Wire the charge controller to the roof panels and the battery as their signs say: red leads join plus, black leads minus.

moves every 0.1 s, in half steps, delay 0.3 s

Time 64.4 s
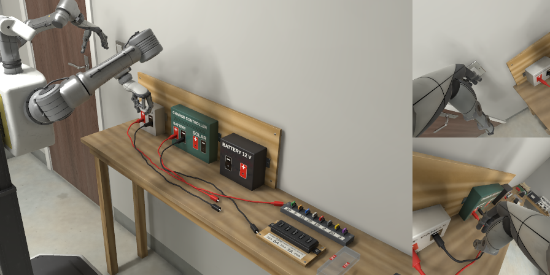C528 R431707716502600504593500463025t515530634i526571635m507571635r489544571e445617659 L369657782500600500427500431104t509510633i525388635m506387635r489387631e273644789

R553448419498464501500e518474357 L539528456
R555450424498462501500 L539528456
R561452427497462499500 L540528458
R564452430497462499500 L540530458
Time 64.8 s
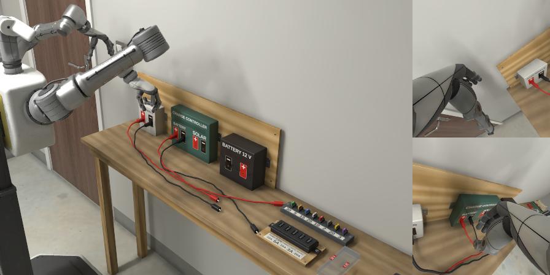C528 R441696698501600503600499490025t515530634i526571635m507571635r489544571e452608631 L378664773500600500427500431104t509510633i525388635m506387635r489387631e284647791

R568452435498462501500 L540530458e548494497
R569452439498464501500 L538528458e544490497
R572452440499464498500 L536528459e553502493
R572452442499462498500 L536530459
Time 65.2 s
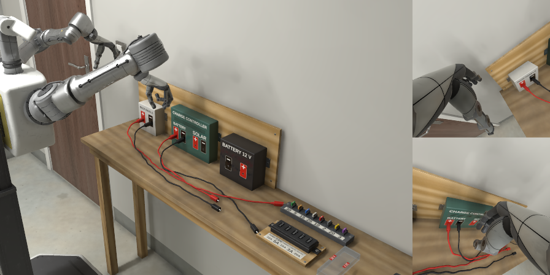C528 R454686682501600502598499519025t515530634i526571635m507571635r489544571e453607597 L387670764500600500427500431104t509510633i525388635m506387635r489387631e297651792

R571454444498462501500 L539528460
R570456447498464501500 L539528460e555504488
R561462452499468498500 L535528462e548488487
R548468461499474498500 L531526463e545496488
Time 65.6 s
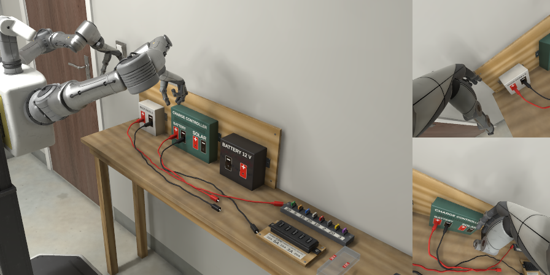C528 R470675669500600501589499545025t515530634i526571635m507571635r489544571e448615570 L395677755500600500427500431104t509510633i525388635m506387635r489387631e308650790

R531476474499482498500 L522520473
R518484485499488498500 L513514484
R506492494 L505506492
hold
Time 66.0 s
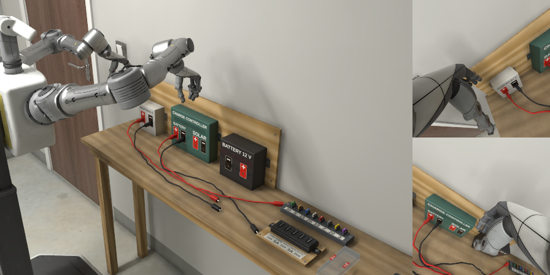C528 R484668659500600500576500565025t515530634i526571635m507571635r489544571e443620558 L404683747499600500427500431104t509510633i525388635m506387635r489387631e319650788

hold
hold
hold
hold
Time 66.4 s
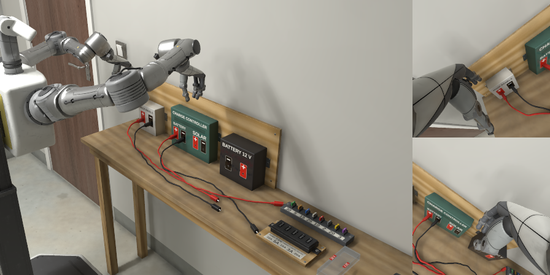C528 R487666657500600500573500569025t515530634i526571635m507571635r489544571e442621556 L406685744500600500427500431104t509510633i525388635m506387635r489387631e322651787

R494498502 L496498501
R492496503 L495498504
R492496503
hold
L496498499
hold
